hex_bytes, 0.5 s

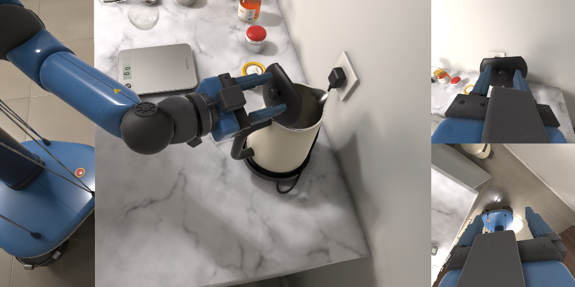R -307 501 -125, 0 100 0, -57 0 -82, 94. L 110 441 314, 87 21 44, 38 26 -89, 50. Camera 1645, 3 90 44, 100 -3 0

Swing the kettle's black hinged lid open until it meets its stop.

8017FE8008008007FF00082E7F85CF7FE8077F7127
